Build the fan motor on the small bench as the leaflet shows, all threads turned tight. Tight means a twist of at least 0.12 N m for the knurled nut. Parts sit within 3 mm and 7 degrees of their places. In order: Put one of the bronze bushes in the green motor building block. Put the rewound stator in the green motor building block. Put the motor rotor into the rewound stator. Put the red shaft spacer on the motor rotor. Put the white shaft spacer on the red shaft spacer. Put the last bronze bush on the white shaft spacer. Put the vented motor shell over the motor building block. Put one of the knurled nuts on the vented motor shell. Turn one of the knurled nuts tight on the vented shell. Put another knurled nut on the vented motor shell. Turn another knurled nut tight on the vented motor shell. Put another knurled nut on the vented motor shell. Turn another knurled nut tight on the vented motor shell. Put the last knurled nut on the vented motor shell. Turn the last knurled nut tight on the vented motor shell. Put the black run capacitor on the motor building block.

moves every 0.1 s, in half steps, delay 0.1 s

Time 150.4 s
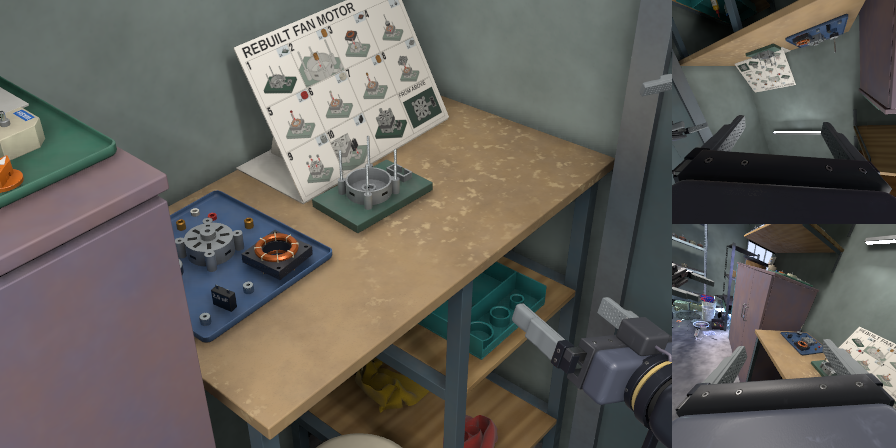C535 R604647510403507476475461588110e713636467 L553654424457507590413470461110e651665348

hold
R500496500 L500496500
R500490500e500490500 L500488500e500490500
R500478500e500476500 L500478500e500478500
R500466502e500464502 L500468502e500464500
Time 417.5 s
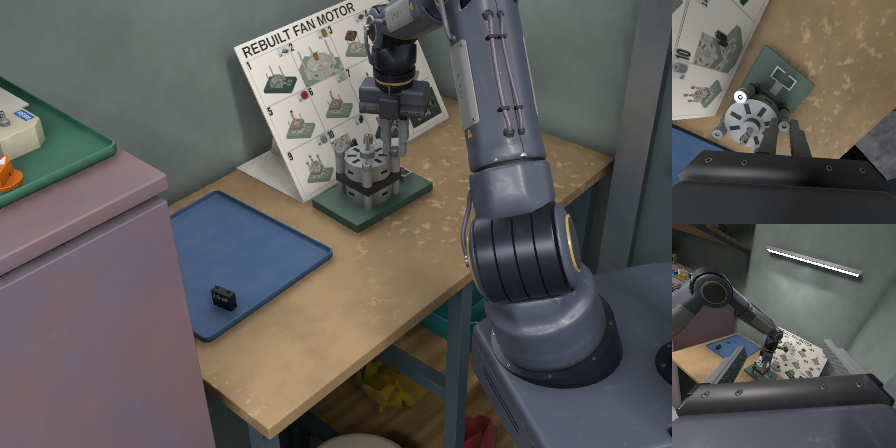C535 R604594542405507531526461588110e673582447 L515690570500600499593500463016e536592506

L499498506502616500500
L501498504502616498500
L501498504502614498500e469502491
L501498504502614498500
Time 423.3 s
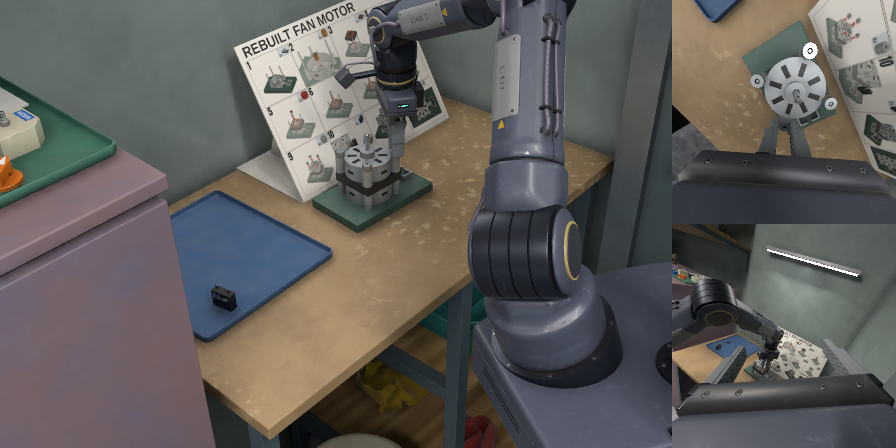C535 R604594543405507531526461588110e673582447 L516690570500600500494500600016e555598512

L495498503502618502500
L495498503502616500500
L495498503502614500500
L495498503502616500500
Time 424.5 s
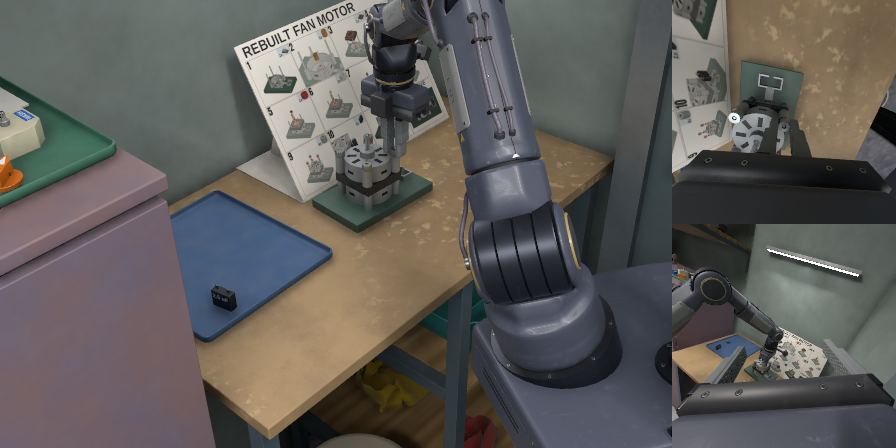C535 R604594543405507531526461588110e673582447 L515690570499600499567500426016e532592505

L499498504502616498500
L500498502502614500500
L500498502502614500500
L500498502502616500500e473504494
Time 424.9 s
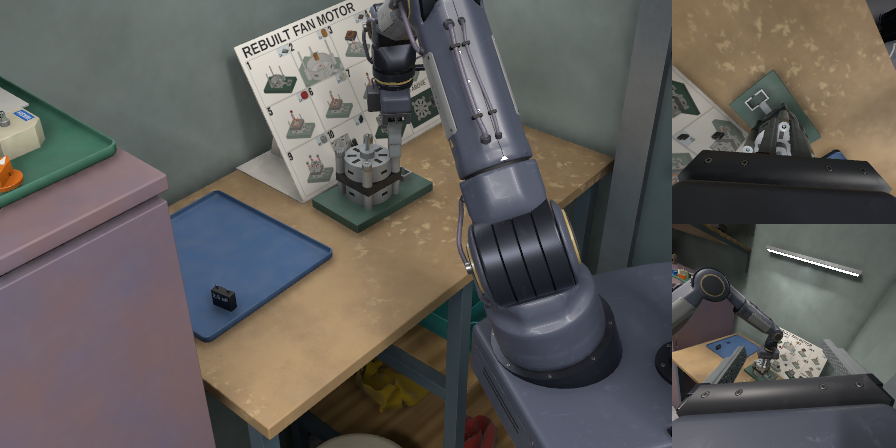C535 R604594543405507531526461588110e673582447 L515690570500600500493500400016e525593503

L500498502500618500500
L500498502500610500510
L500498500502570500508
L500498500502530498500
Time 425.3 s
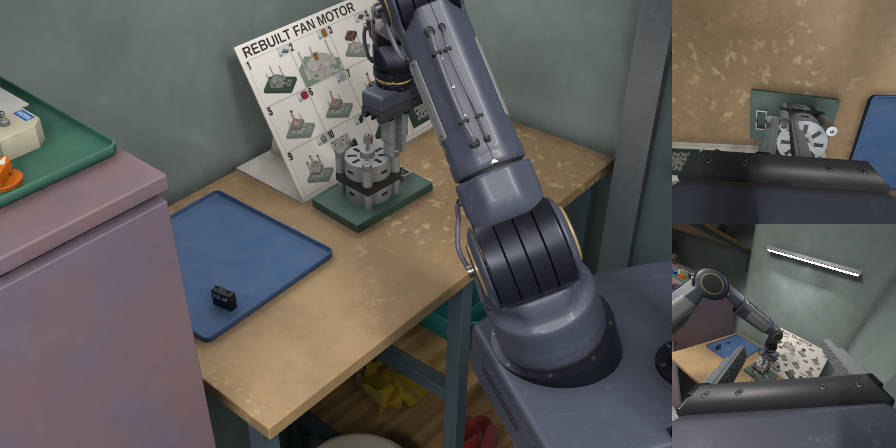C535 R604594543405507531526461588110e673582447 L515690570499600500422499437016e519594502

hold
L500498500500502500500
hold
hold
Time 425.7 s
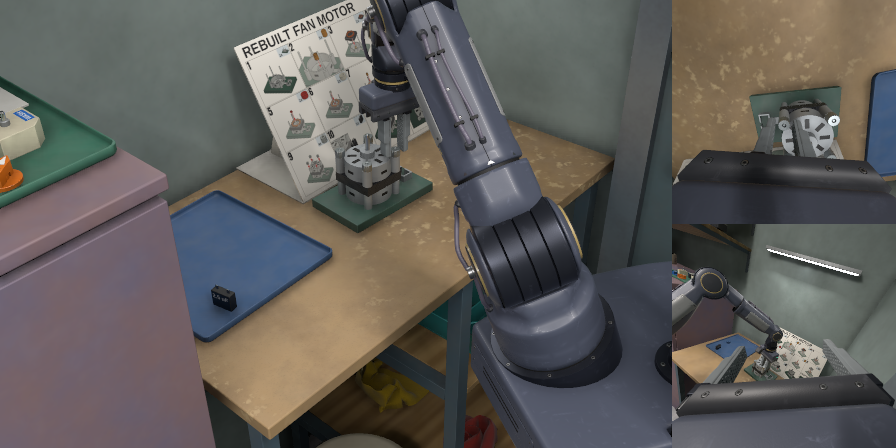C535 R604594543405507531526461588110e673582447 L515690571500600500414500448024e518595501

hold
hold
L500498498500454500500
L500498498500408500500
L500498498502384500500
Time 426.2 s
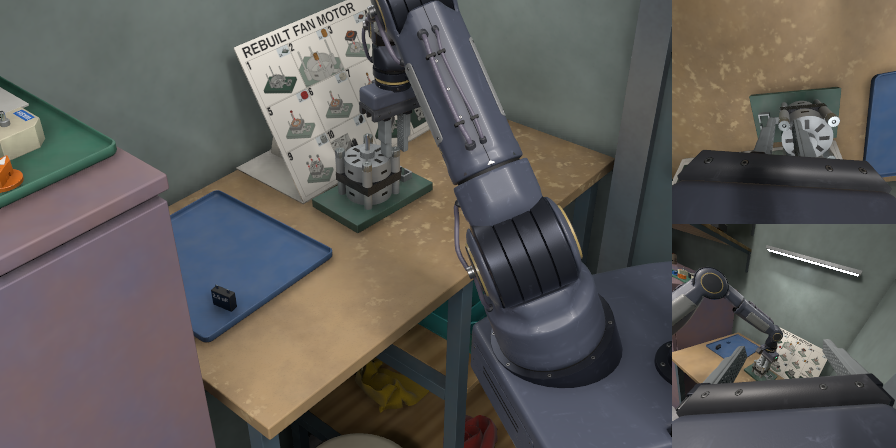C535 R604594543405507531526461588110e673582447 L515690571500600500420500440024e518594502

L500500498502382500500e535492508
L500498498500382500500
L500498498500382498500
L500498498500382500500
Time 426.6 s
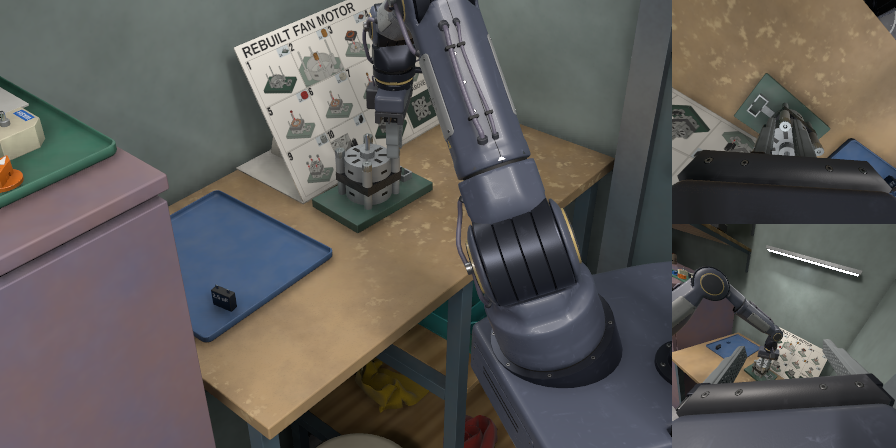C535 R604594543405507531526461588110e673582447 L515690571500600500489500401024e525593503

L498500498500384500500e537498510
L500498498500384500500
L500498498500384500500
L500498498500384500500
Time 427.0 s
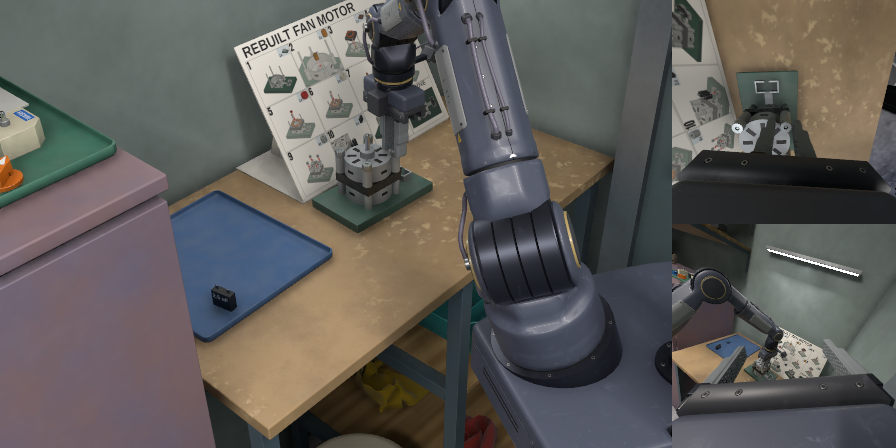C535 R604594543405507531526461588110e673582447 L515690571500600500566500425024e532592505

L500500498502384500500
L500500498502384500500e542504513
L500500498500382500500
L500498498500382498500
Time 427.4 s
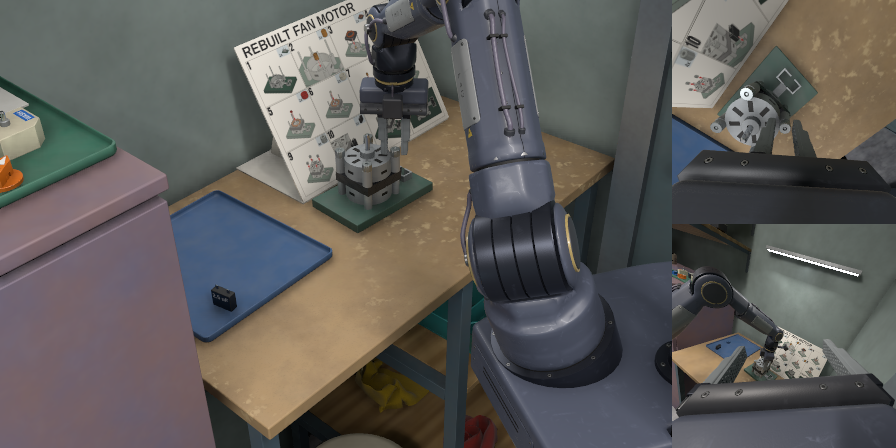C535 R604594543405507531526461588110e673582447 L515690571499600501600501498024e539593507

L500498498500382498500
L498498498500382500500
L500498498500382500500e544516515
L500500498502384500500
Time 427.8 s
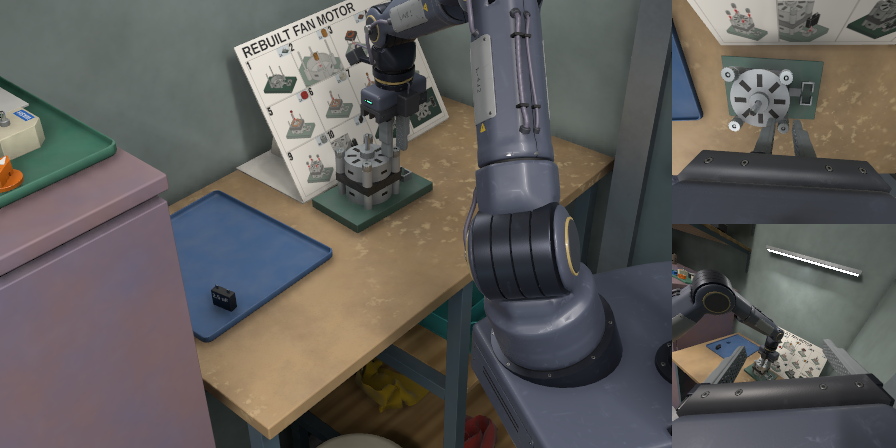C535 R604594543405507531526461588110e673582447 L515690571500600500569500572024e547594509

L500500498502384500500
L500498498500384500500
L500498498500384498476
L498498498500386498500e538524516
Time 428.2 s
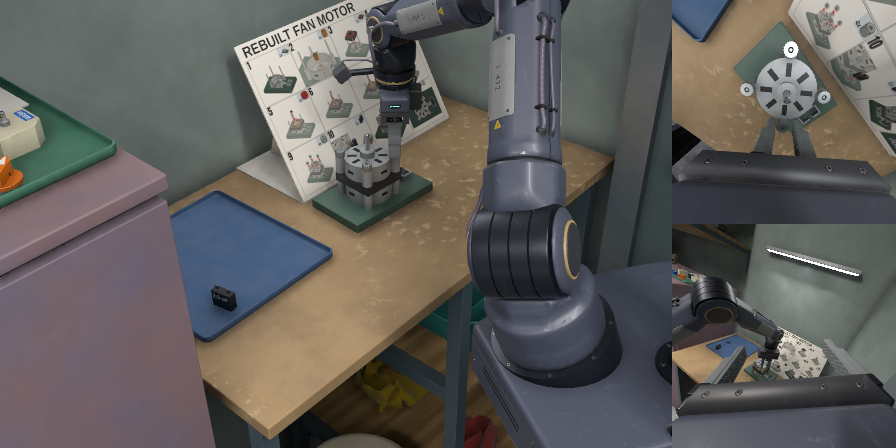C535 R604594543405507531526461588110e673582447 L515690571499600500493500600024e555598512

L499500496500392500500
L500500498500430500500
hold
L498498498500500500500
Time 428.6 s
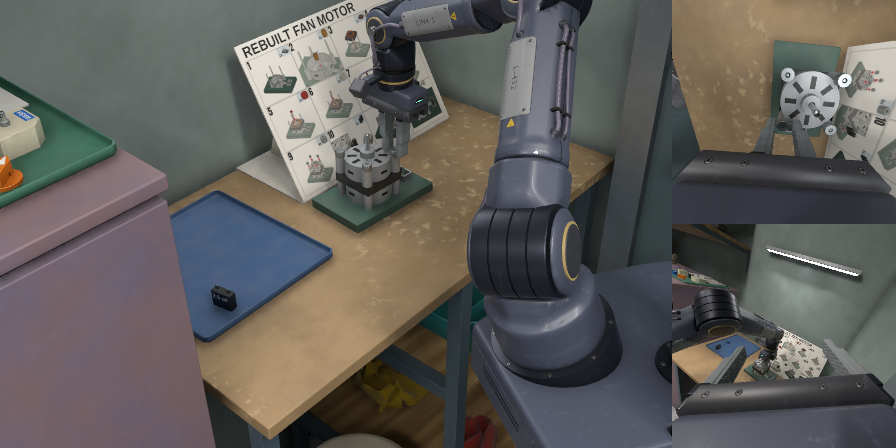C535 R604594543405507531526461588110e673582447 L515690571500600500430500572024e562602515

L498498498500512500500
L500498498500548500500
L496498501502586502500
L496498501502606500500
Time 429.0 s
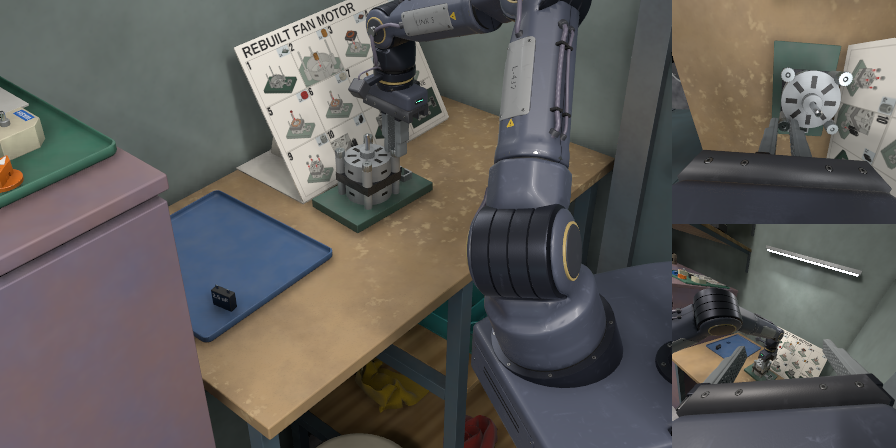C535 R604594543405507531526461588110e673582447 L516690570500600500439500580016e561601515

L496498501502610500500
L496498501502612500500e468484487
L496498501502614500500
L495498503502612500500
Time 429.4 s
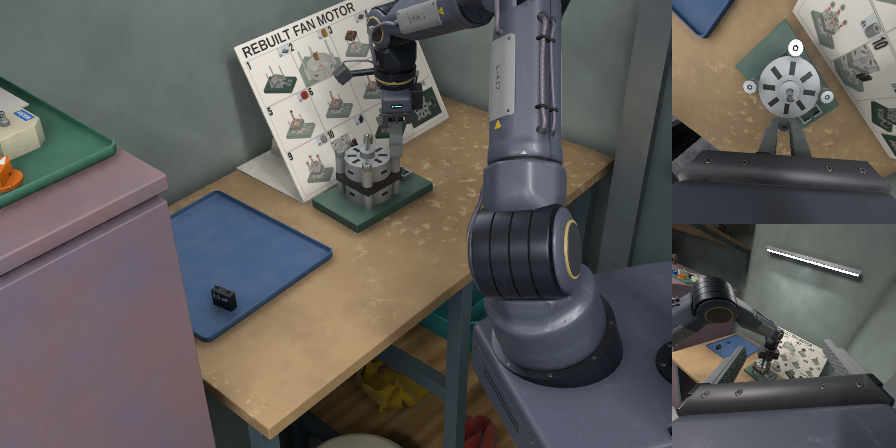C535 R604594543405507531526461588110e673582447 L516690570500600500510500599016e554597512

L495498503502610500500
L495498503502612500500
L495498503502612500500
L497498504502612500500e467490489
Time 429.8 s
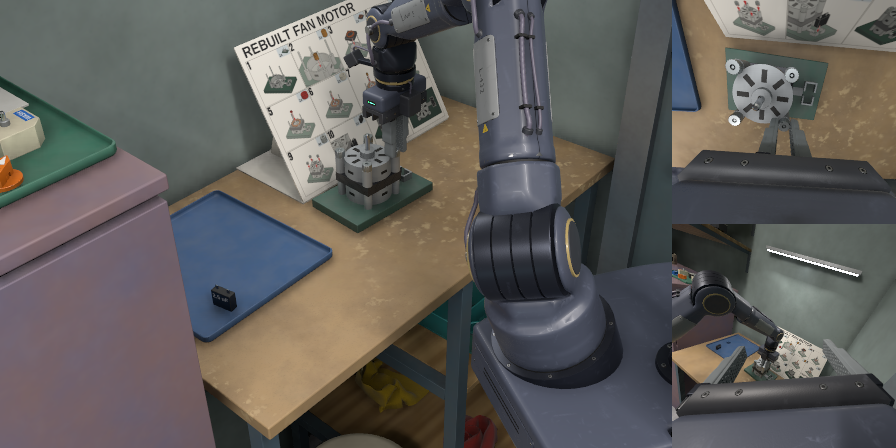C535 R604594542405507531526461588110e673582447 L515690570500600499577500564016e546594509

L497498504504604501500
L497498504504570501500
L497498504502528500500
hold
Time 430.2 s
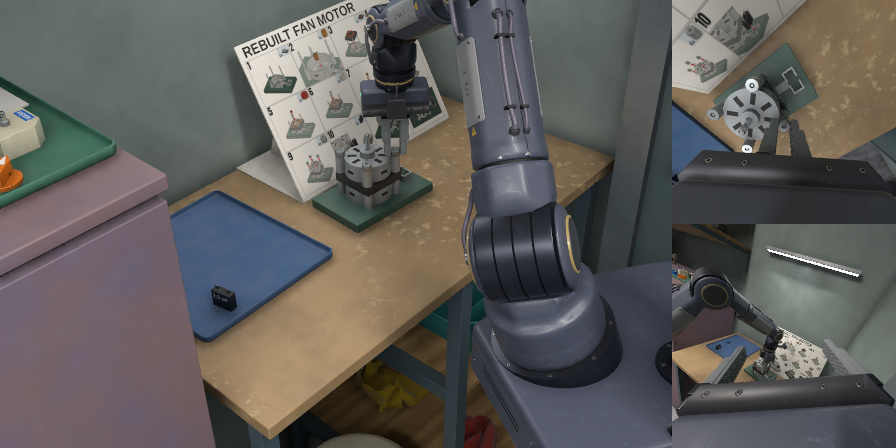C535 R604594543405507531526461588110e673582447 L515690570500600500600500502016e540593507

hold
L497498504502520500500
L497498504502538500500
L497498504502548500500
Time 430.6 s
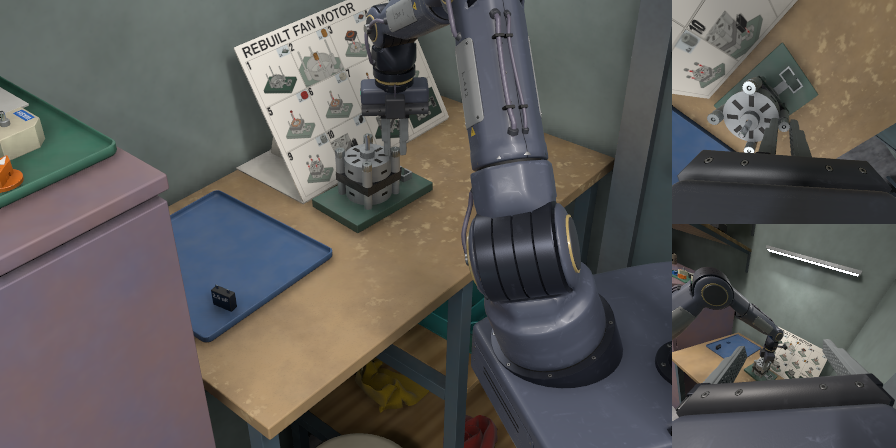C535 R604594543405507531526461588110e673582447 L515690570500600499600500495016e539593507

L497498504504548501500
L498498502504550501500
L498498502502546500500
L500498498500498500500
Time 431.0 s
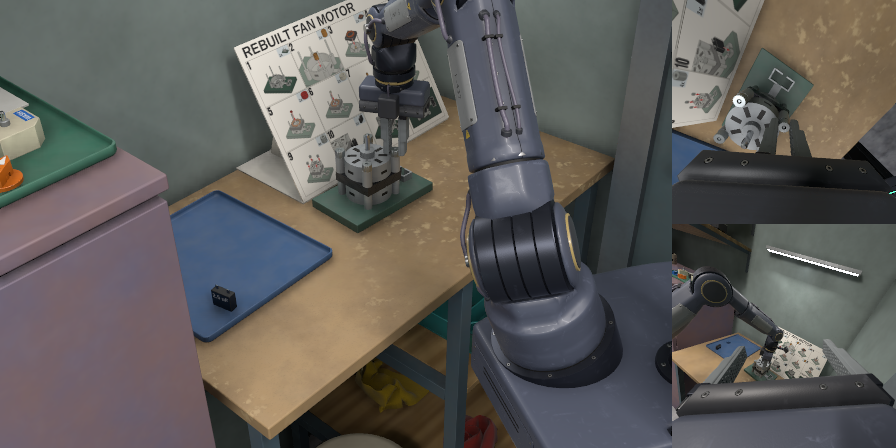C535 R604594543405507531526461588110e673582447 L515690570500600500593500463016e536592506

hold
hold
hold
hold
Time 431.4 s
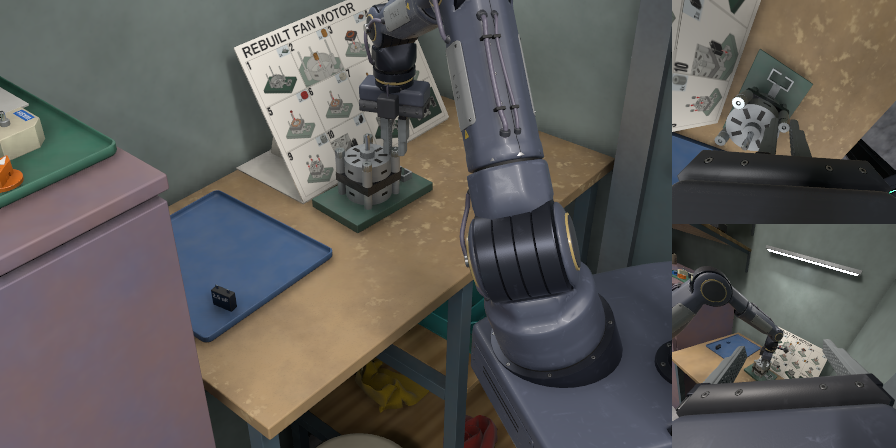C535 R604594543405507531526461588110e673582447 L515690570500600500593500464016e536592506

L500498498500508500500
L500498498500516500500
L500498498500514500500
hold
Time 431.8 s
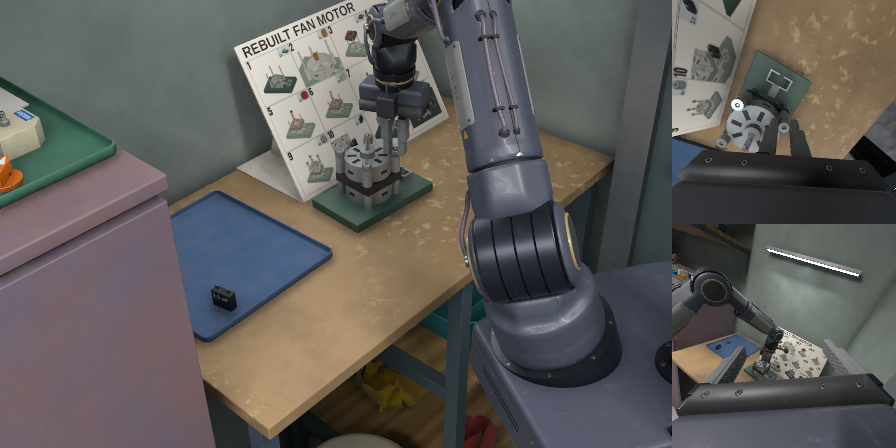C535 R604594543405507531526461588110e673582447 L515690570500600500591500458016e535592506

hold
L498498498500514500500
L498498498500522500500
L498498498502518500500
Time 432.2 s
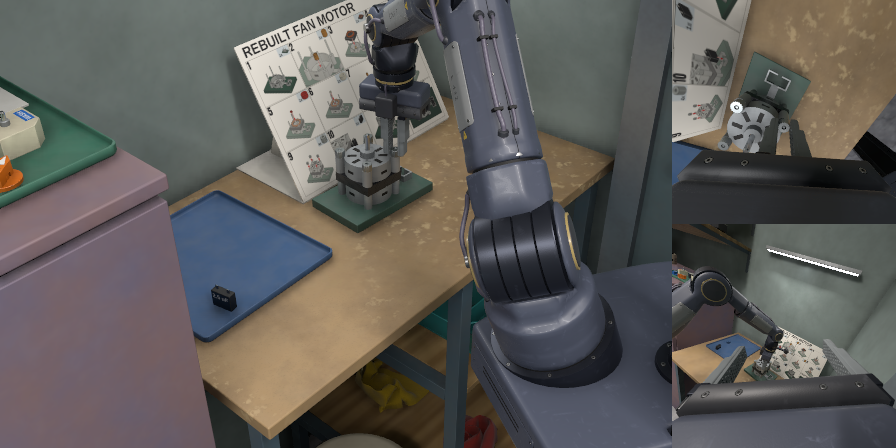C535 R604594543405507531526461588110e673582447 L515690570500600500588500453016e535592506

hold
hold
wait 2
L500498498500506500500
L500498498500512500500
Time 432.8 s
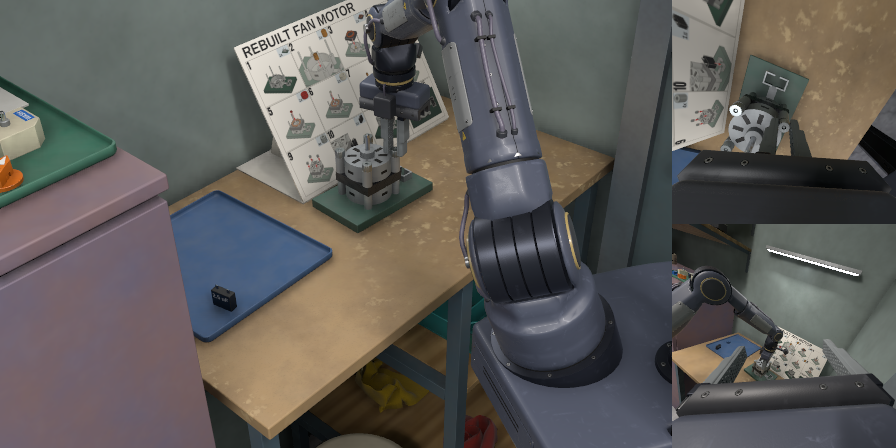C535 R604594543405507531526461588110e673582447 L515690570500600500586500448016e534592505

hold
hold
hold
L498498498500512500500
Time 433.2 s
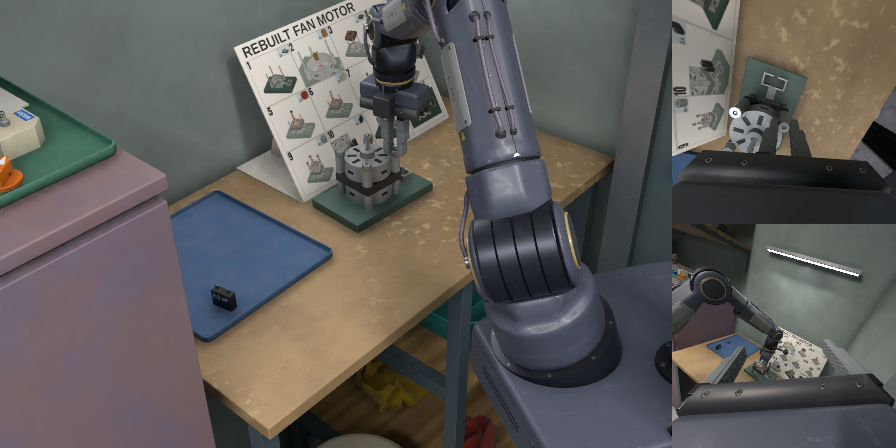C535 R604594543405507531526461588110e673582447 L515690570500600500583500444016e533592505

L498498498500522500500
L500500498500518500500
hold
hold
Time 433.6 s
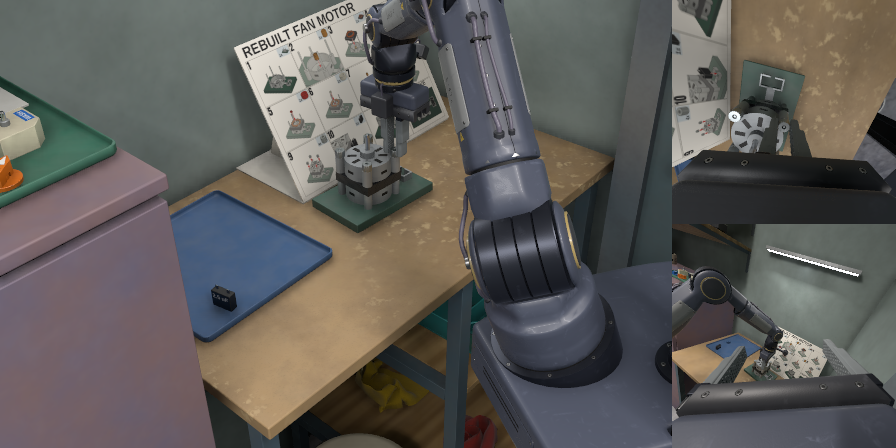C535 R604594543405507531526461588110e673582447 L515690570500600500577500437016e532592505

L500500498500508500500
L500500498500512500500
hold
hold
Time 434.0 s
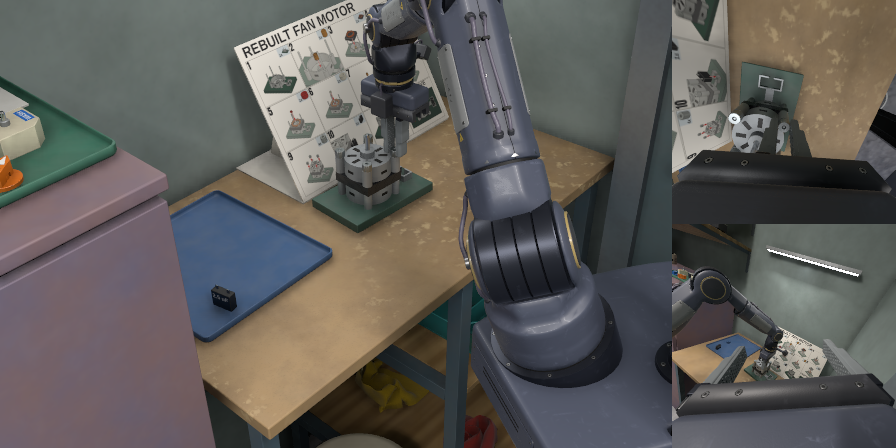C535 R604594543405507531526461588110e673582447 L515690570500600500574500433016e532592505

L498500498500508500500
L498500498500512500500
hold
hold
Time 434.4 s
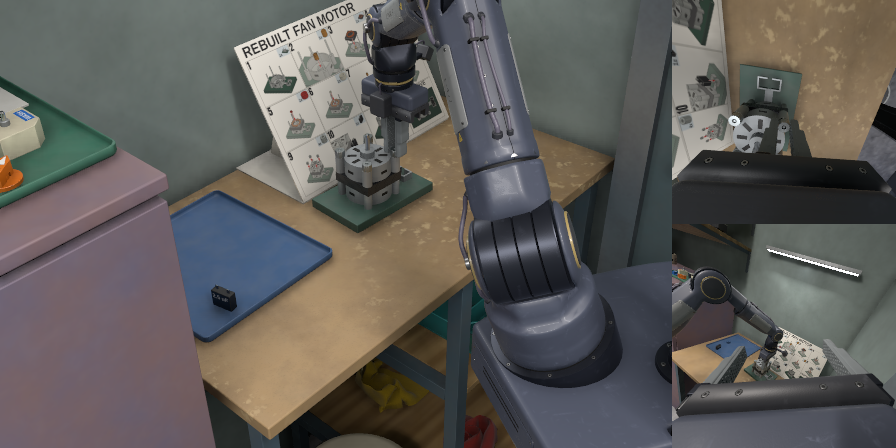C535 R604594543405507531526461588110e673582447 L515690570500600500571500430016e531592505

L500498498500520500500
L500500498500538500500
L500500500500546500500
L500498498502548500500
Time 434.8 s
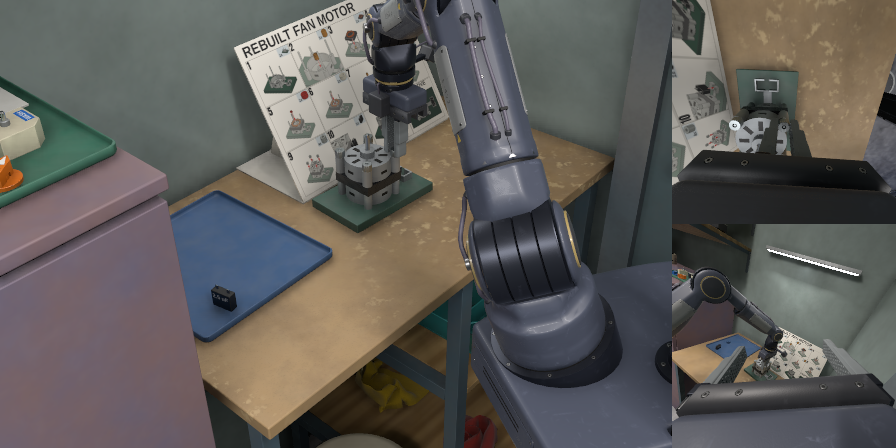C535 R604594543405507531526461588110e673582447 L515690570500600500561500421016e530592504

L500498498502548500500
L500498498500496500500
hold
hold
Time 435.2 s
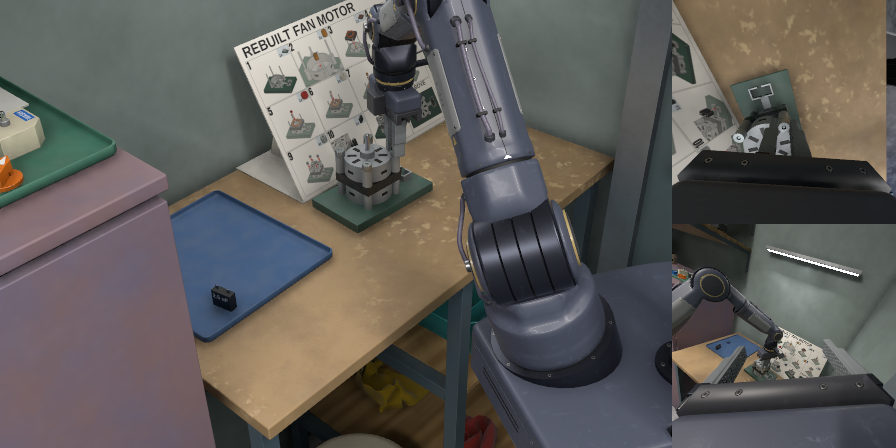C535 R604594543405507531526461588110e673582447 L515690570500600500543500410016e528592504

hold
hold
L500498498500508500500
L500498498500516500500
L500498498500514500500
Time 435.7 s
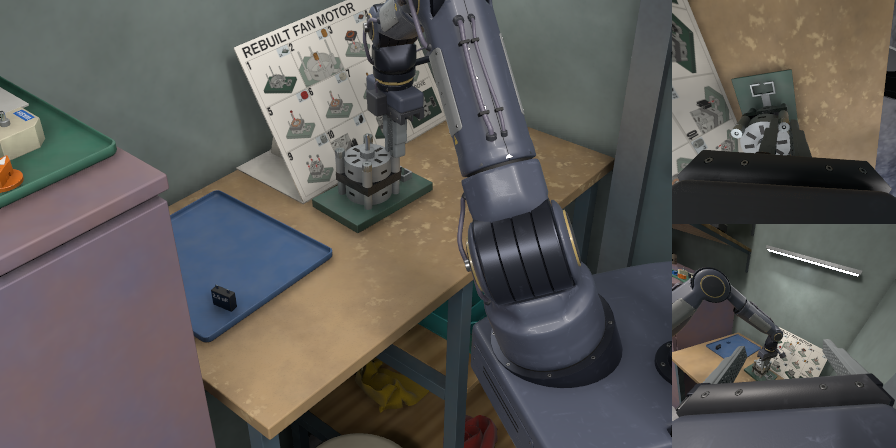C535 R604594543405507531526461588110e673582447 L515690570500600500547500412016e529592504

hold
hold
L500498498500512500500
L500498498500522500500
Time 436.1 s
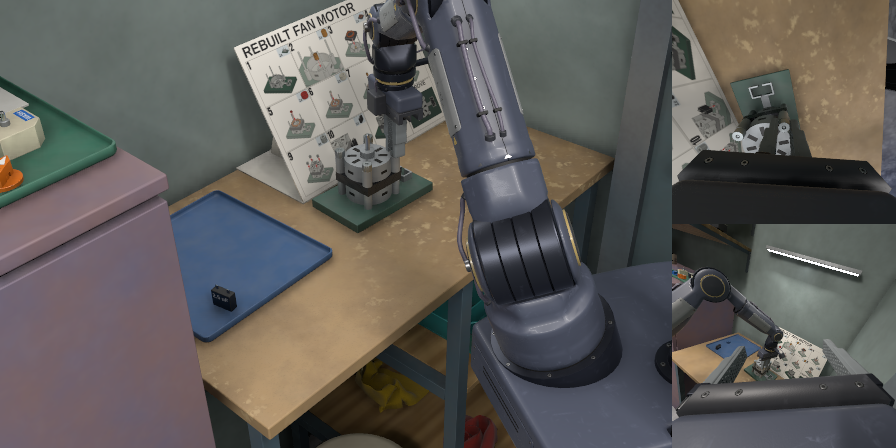C535 R604594543405507531526461588110e673582447 L515690570500600500542500409016e528592504

L500498498500518500500
hold
hold
L500498498500514500500
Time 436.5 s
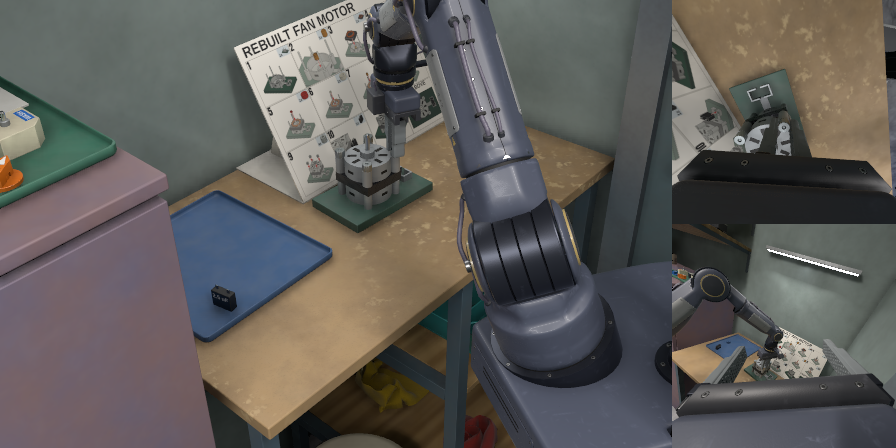C535 R604594543405507531526461588110e673582447 L515690570500600499533500406016e527592504

L500498498500522500500
L500498498500518498500
hold
hold
